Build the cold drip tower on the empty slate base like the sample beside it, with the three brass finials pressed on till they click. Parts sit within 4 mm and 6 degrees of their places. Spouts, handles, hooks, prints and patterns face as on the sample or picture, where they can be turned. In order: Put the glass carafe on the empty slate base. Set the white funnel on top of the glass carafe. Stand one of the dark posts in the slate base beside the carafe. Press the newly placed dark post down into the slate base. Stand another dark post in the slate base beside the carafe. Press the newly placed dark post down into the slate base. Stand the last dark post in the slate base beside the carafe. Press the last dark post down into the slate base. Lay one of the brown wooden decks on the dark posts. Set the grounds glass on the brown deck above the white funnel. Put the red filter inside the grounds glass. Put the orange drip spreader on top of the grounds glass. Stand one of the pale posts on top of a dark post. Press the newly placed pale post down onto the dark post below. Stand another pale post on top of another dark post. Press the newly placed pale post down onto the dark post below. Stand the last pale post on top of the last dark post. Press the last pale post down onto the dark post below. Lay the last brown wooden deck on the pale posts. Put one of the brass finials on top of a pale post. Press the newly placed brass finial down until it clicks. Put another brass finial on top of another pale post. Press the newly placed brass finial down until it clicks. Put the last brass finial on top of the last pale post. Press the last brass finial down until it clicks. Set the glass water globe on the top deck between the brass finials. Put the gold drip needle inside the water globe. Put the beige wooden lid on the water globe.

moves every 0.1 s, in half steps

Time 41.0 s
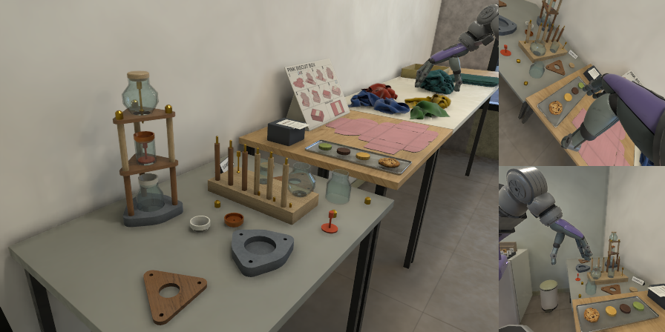C523 R656562549500600500407500537093t515490622i521603619m504605623r487605619l472601598e686521519

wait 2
Ri501500500r500493502l500498501
Ri502500500m501500500r500464501l501481507
Rm502500500r501442485l504457503
Rm502500500r503441464l509441481
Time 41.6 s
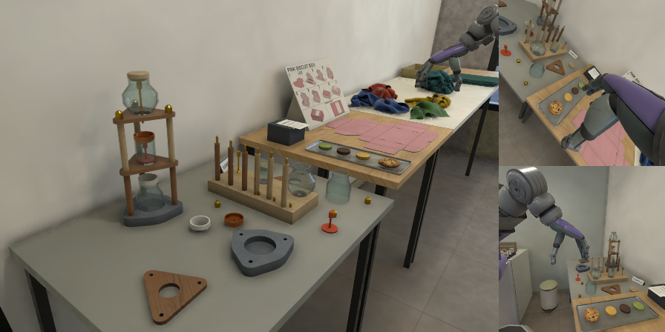C523 R656562549500600500407500537093t515490622i523603619m505605623r487568620l473580605e686521519

Ri501500500r504464462l509453467
Rr503485473
Rl503494489
Rr500499494l502498494
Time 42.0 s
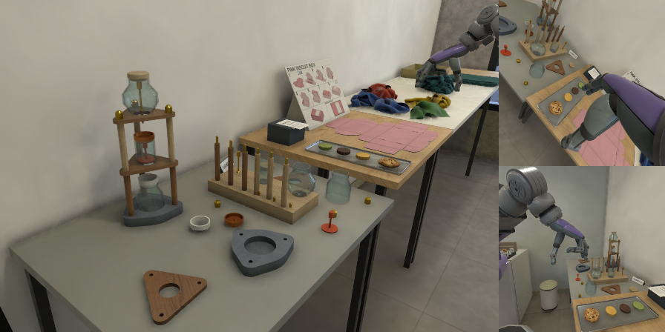C523 R656562549500600500407500537093t515490622i524603619m506605623r491532581l481533574e686521519

R494502497t500504500i500497501m500496500
R484510494t500507500i500494502m500493500r500500498
R466522487t500510500i500491503m500490500
R446532482t500511500i500492502m500489500
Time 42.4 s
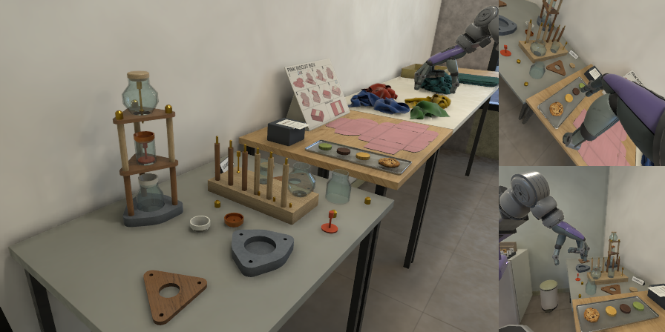C523 R653565548500600500407500537086t515497622i524597621m506598623r491532578l482532570e684523518

R427544476t500505500i500496501m500495500
R415552471t500504500i500496501m500496500
R410556468t500499500i500496501m500499500
R407560468t500506500i500494501m500496500r500499498l501500499
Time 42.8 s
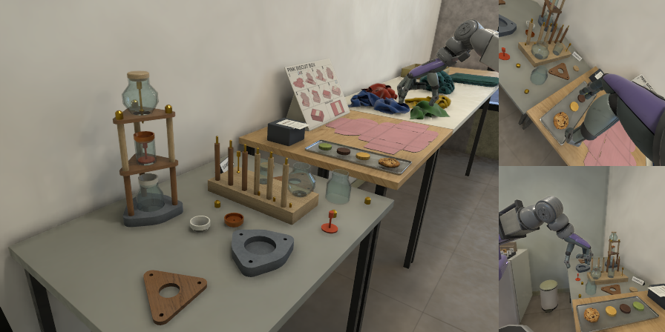C523 R637575543500600500407501537073t515503622i524591623m506591623r492532578l482532570e670531513

R405560467t499500500i500499500m500499500r500499500l500501500
R408560467t500503500i500499500m500498500
R409558465t500499500i500502500m500501500r500500501
R409560465
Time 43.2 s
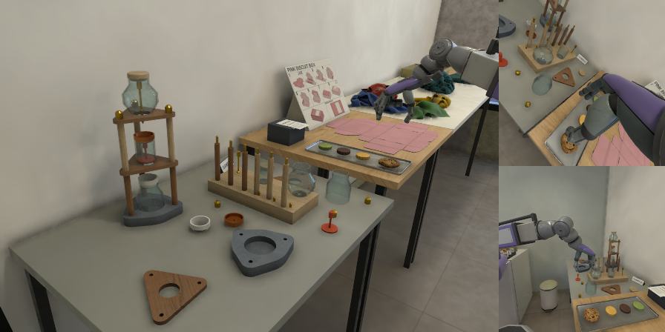C523 R618587537501600500407501537068t515506622i524589623m506590623r492531578l481533570e655541508

R409560465
R408562464
R411560464
R411562464501502501500
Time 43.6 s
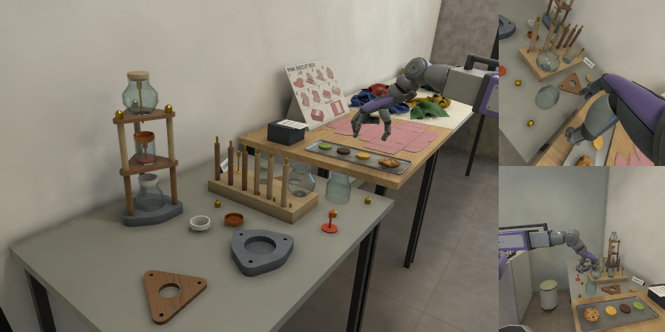C523 R599600530501600500407501537071t515505622i524590623m506590623r492531578l482533570e640551502

R415564465
R419568466
R434566472
R450560478499498501500
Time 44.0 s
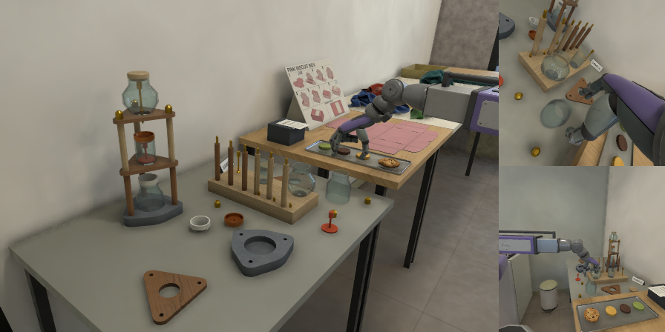C523 R583613524501600500407500538071t515505622i524590623m506590623r492531578l482533570e626563497

R470550486
R487538493
R497522497
hold
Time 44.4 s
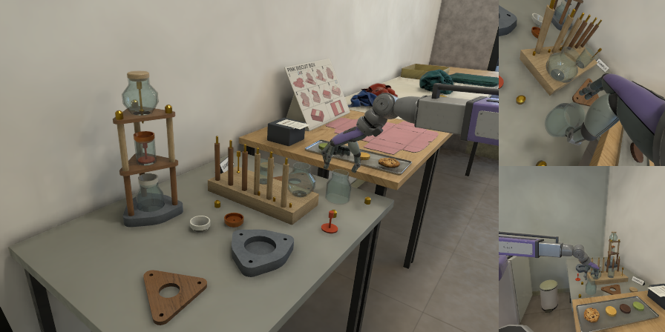C523 R579622522500600500407500537071t515505622i524590623m506590623r492531578l482533570e623570496

hold
R503498500
hold
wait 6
R506502503
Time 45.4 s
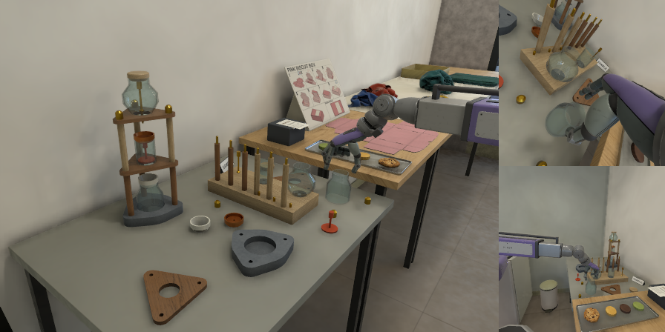C523 R579622522500600500407500537071t515505622i524590623m506590623r492531578l482533570e623570496

R509506505
R507516504
R504526501
R503526500
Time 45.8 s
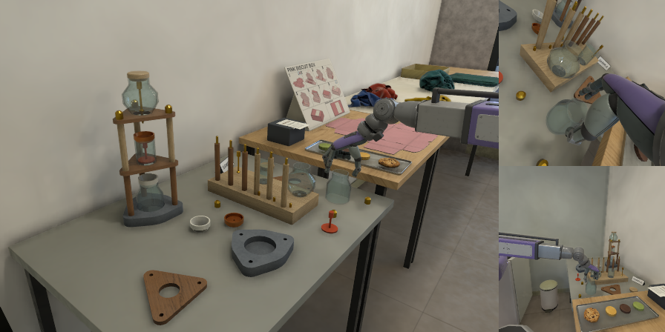C523 R580626522500600500407500537071t515505622i524590623m506590623r492531578l482533570e624572497

R503520500
hold
R500502500
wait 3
Rt500504500i500497500m500497500
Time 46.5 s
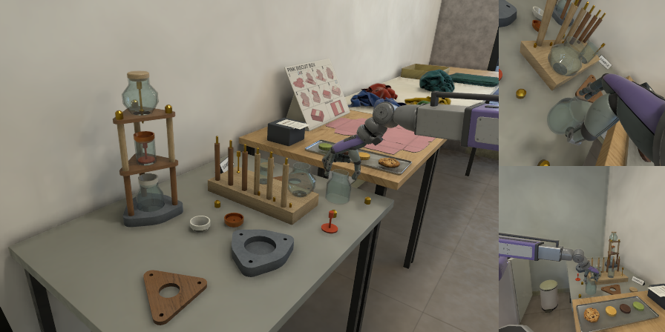C523 R580628523500600500407500537070t515505622i524590623m506590623r492531578l482533570e624575497

Rt500506500i500496500m500495500
Rt500505500i500495500
Ri500494500m500495500
Ri500494500m500495500
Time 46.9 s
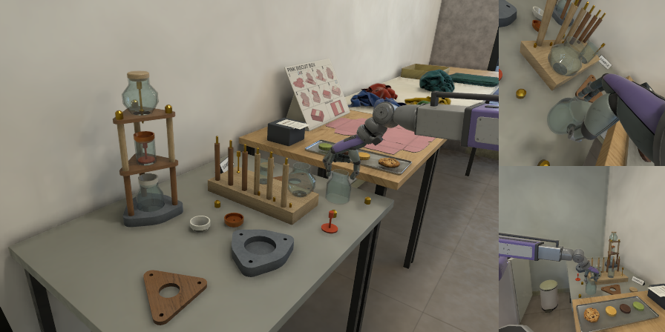C523 R580628523500600500407500537058t515510622i524583623m506584623r492531578l482533570e624575497

Rt500501500i500494500m500495500
Rt500502500i500494500m500495500
Rt500504500i500494500m500495500
Rt500504500i500495500m500495500
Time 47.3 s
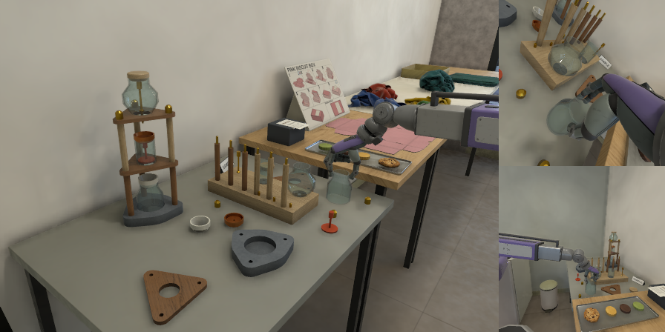C523 R580628522500600500407500537050t515512622i524577623m506578623r492531578l482533570e624575497

Rt500499500i500501500m500495500
Rt500501500i500499500m500499500
Rt501509499i499496500m500497499r500500498l501499499
Rt501517497i499492499m500494498r500499496l501499497
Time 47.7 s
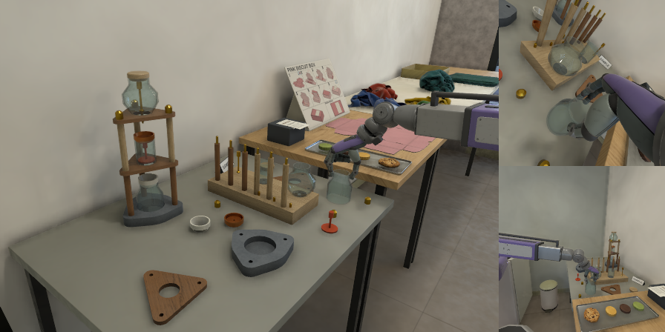C523 R580628522500600500407500537048t515513622i524576623m506576623r492531578l482532570e624575497

Rt501521496i499491499m500491498r500499496l502499496
R501498499501500501500t501519496i499490499m500491498r500499496l502499496
Rt501520496i499489499m500489497r500499496l502500496
R501492499t501519496r500499496l501499496
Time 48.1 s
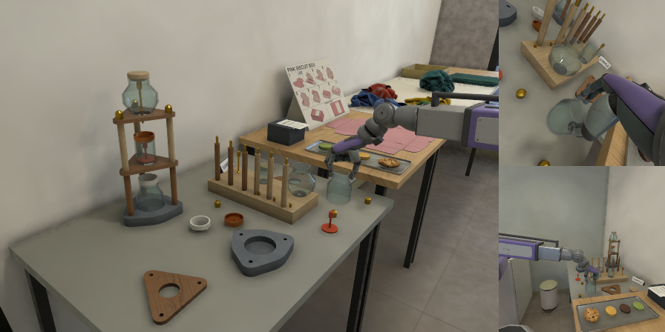C523 R580628522500600500407500537047t515515622i524576623m506576623r492530573l483531564e624575497

R501482499r500499496l501499496
R501470487r500499496l501499496
R499460469r500499496
R492448447r500499496l500500498
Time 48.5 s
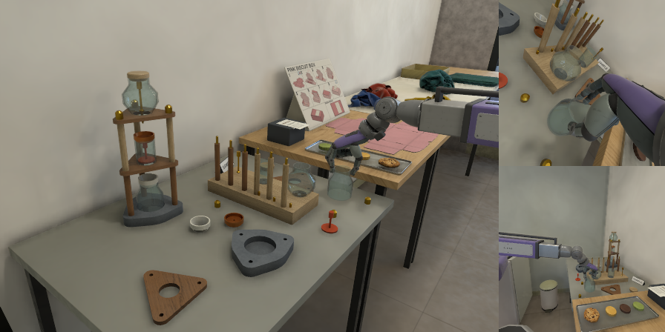C523 R580622518500600500407500537047t515514622i524576623m506576623r492528569l484530559e624571494

R486438427500498500500r500499496
R481436417
R477444416r500500497l500501499
R474456425
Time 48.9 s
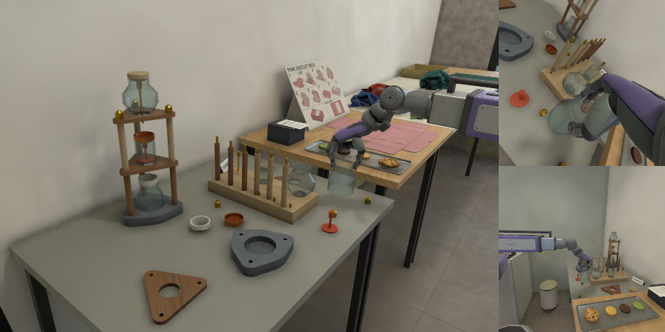C523 R575611503500600501407499536047t515514622i524576623m506576623r492528566l483531557e622562481

R472466436
R468474438
R458476431r500501498
R443478420
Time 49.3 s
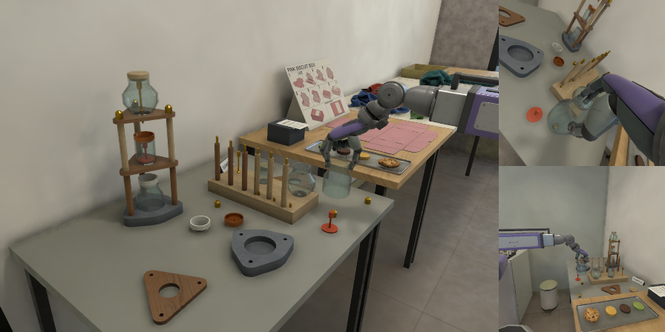C523 R567606489500600501407500536047t515514622i524576623m506576623r492528565l483531557e617557469

R433484416
R423490418499502501500
R418496421
R411500426
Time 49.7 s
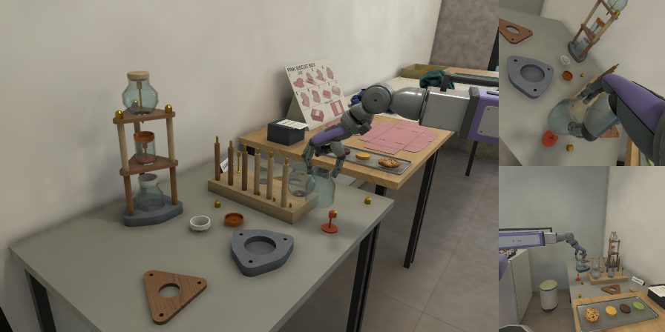C523 R551605473500600500407500537047t515514622i524576623m506576623r492529564l483531557e604555456

R409506427
R410514433
R410522436
R411528440
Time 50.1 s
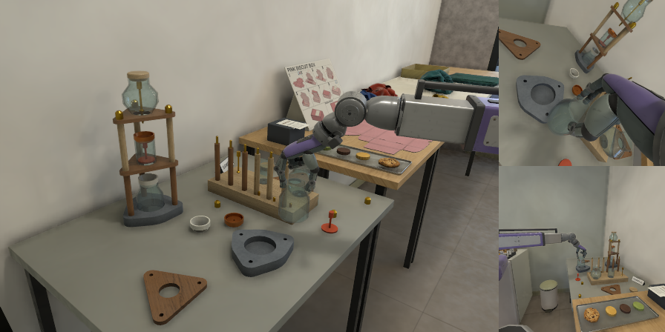C523 R533608459500600500407500537047t515514622i524576623m506576623r492529564l483531557e586558446

R413534441
R421536447
R433538455500500500500
R452532469
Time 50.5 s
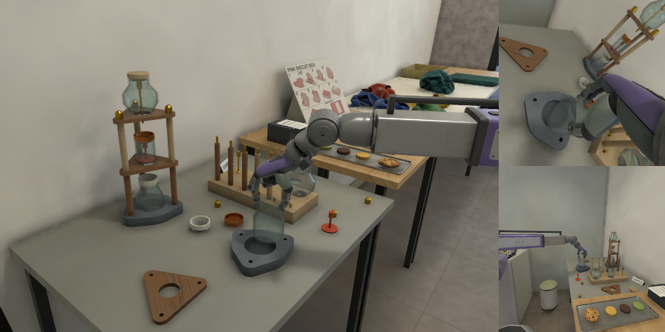C523 R517616449500600501407500537047t515514622i524576623m506576623r492529564l483531557e570564438

R474526484
R491518495
R500506500
hold
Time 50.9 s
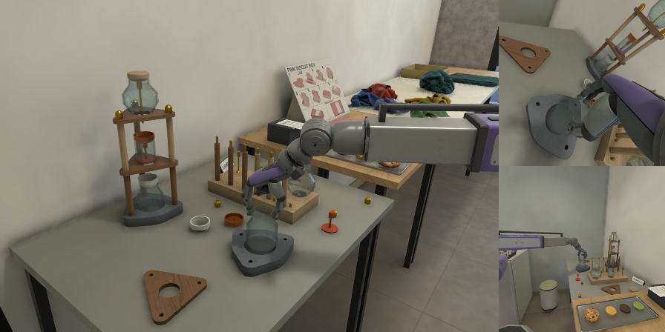C523 R514620448500600500407500537047t515514622i524576623m506576623r492529564l483531557e566568436

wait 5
R504496501
R504494501
hold
hold
hold
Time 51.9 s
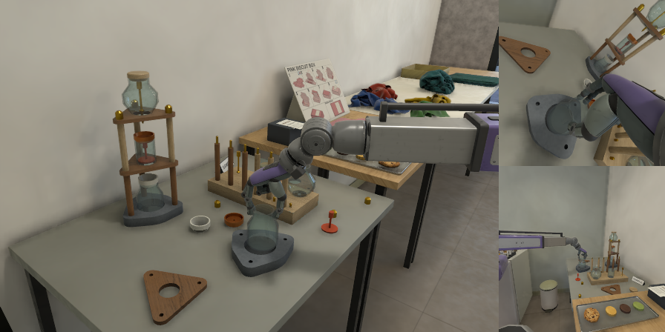C523 R515620448500600500407500537047t515514622i524576623m506576623r492529564l483531557e567568436

R497504500500500497500
R493510502501500496500
R494518503
R500520503501500499500
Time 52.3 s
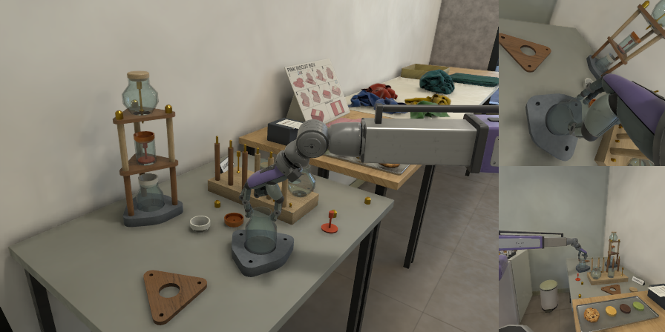C523 R513622448502600501407502537047t515514622i524576623m506576623r492529564l483531557e564570436

R503520500
R503518500t500515497i499492499m500492498
Rt500505500i500497500m500497500
Rt500499500i500501500m500501500r500500499
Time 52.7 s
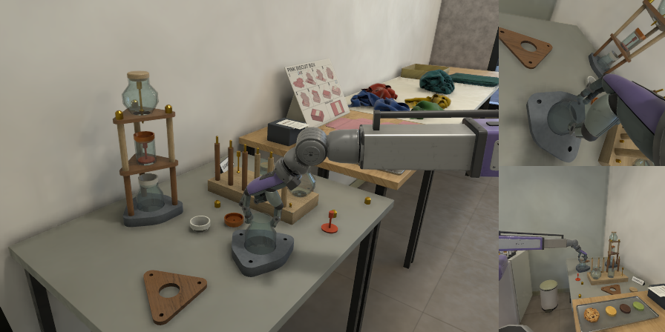C523 R513626448502600501407502537047t515514622i524576623m506576623r492529564l483531557e564573436

R501500501r500500501
Ri500501500m500501500r499500500
Rt500499500i500501500m500501500r500500499
Rt500497500i500503500m500503500r500500499
Rt500493500i500508500m500507500r500500503l500500503
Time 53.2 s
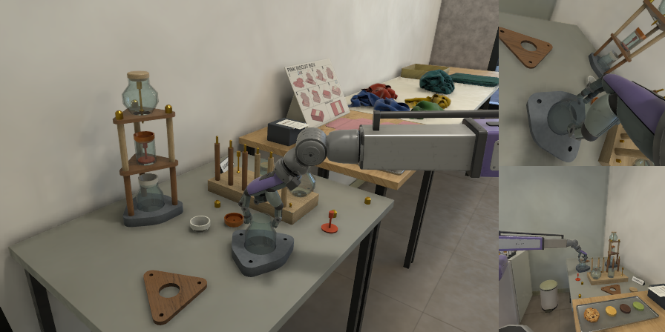C523 R513626448502600501407502537054t515510622i524579623m506580623r493529565l483531557e564573436

Rt500493500i500510500m500509500r499501506l500499506
Rt500497500i500507500l500501509
Rt500501500m500503500r499503506l500501505
Rr499502505l500501503
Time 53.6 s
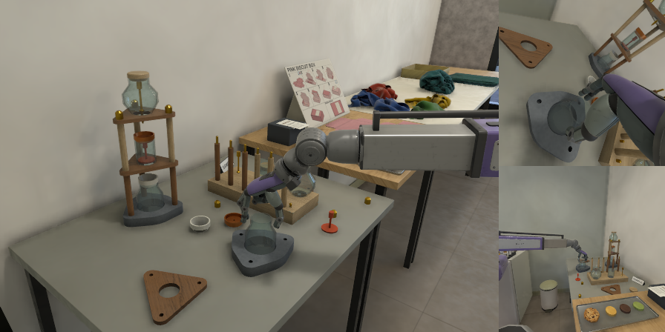C523 R513626448502600501407502537066t515506622i524588623m506587623r491531573l482531564e564573436

Rr500501503l500500502
Rr500500502l500501502
Rr500500502l500501502
Rr500500502l500501505
Rr500500502
Rl500500502
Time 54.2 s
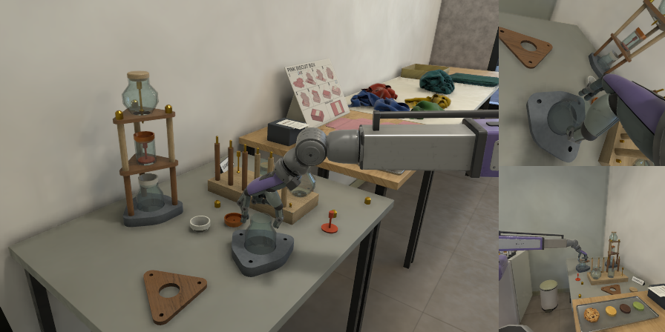C523 R513626448502600501407502537066t515507622i524588623m506587623r491531578l482532570e564573436

R503492500l500500501
R503482500
R506470500t500497500i500503500m500504500
R508460500
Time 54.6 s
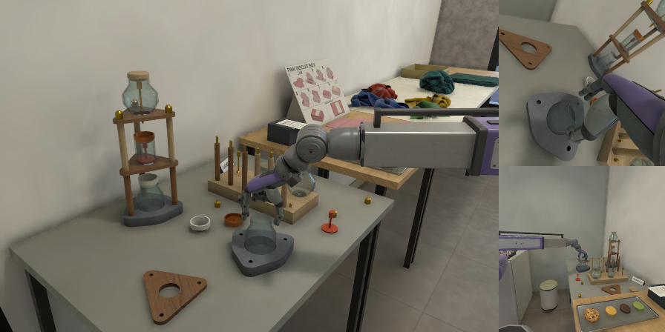C523 R514623448503600501407502537067t515507622i524588623m506588623r491531579l482532570e564571436

R522452496
R542446490
R562442486
R579442483
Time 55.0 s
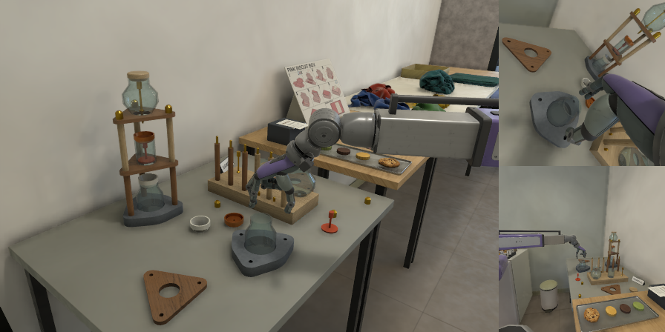C523 R521613446502600501407502537072t515504622i524591623m506591623r491531579l482532570e572562434

R582446485
R574456487
R559464492
R541476494
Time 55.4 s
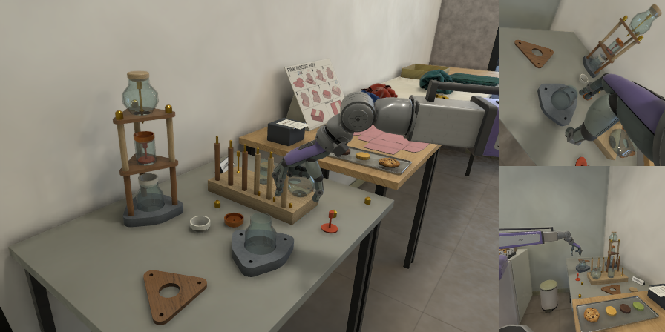C523 R535604443502600501407501537072t515504622i524591623m506591623r491531579l482532570e586555431

R524484498
hold
hold
hold
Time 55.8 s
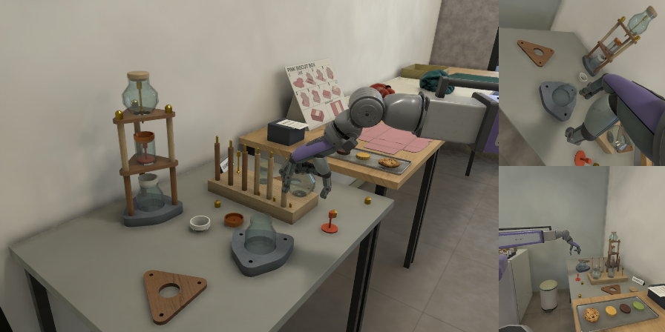C523 R538602443502600501407502537072t515504622i524591623m506591623r491531579l482532570e589553430

hold
hold
hold
R501500501
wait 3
B503499500
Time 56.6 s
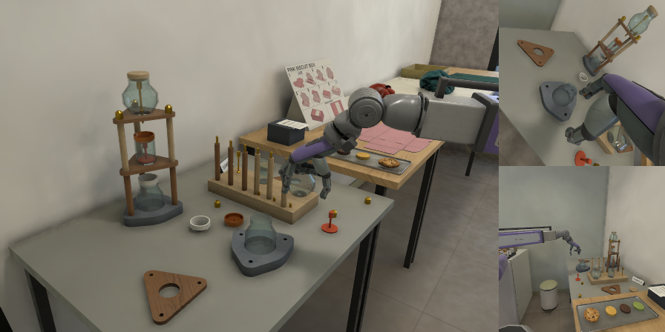C523 R538603443502600501407502537072t515504622i524591623m506591623r491531579l482532570e588553430

B512497500
B524493500
B536489500
B546486500
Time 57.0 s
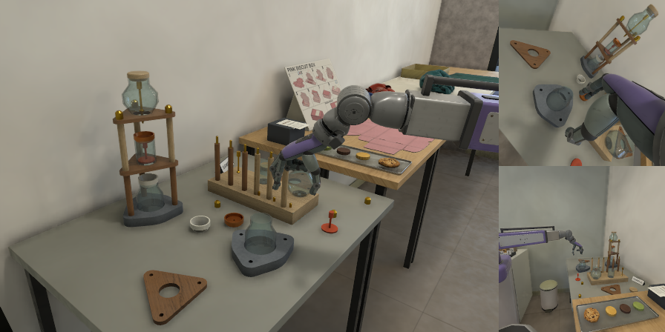C523 R531602448502600501407502537072t515504622i524591623m506591623r491531579l482532570e581553436

B553484500
B556483500
B557483499
B553484499
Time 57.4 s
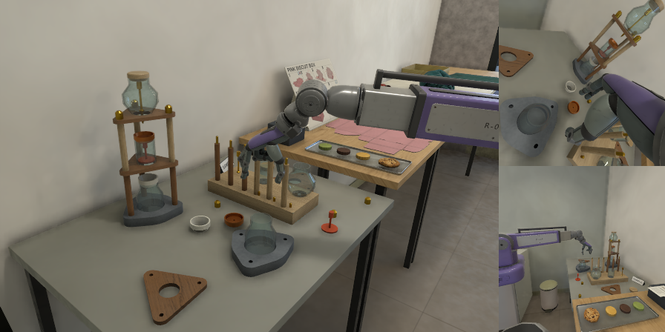C523 R511603464502600501407502537072t515504622i524591623m506591623r491531579l482532570e562553451

B547486500
B539488500
B528492500
B516495500
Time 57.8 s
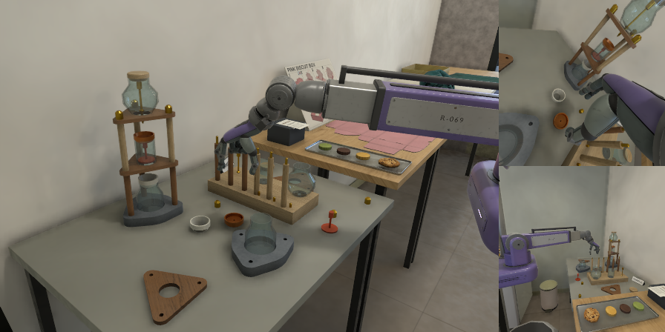C523 R497603475503600501407502537072t515504622i524591623m506591623r491531579l482532570e548553462

hold
hold
hold
hold
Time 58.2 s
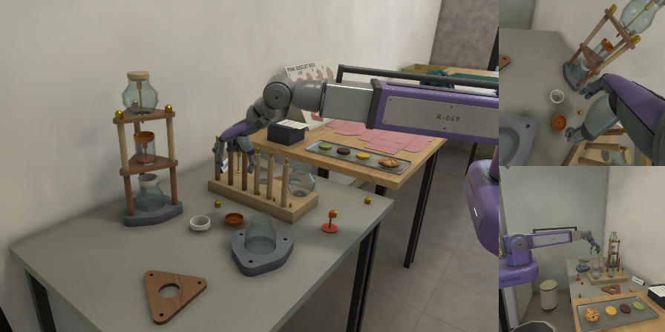C523 R497602476502600501407502537072t515504622i524591623m506591623r491531579l482532570e547553463

hold
hold
hold
R496506502
R486516501500502500500
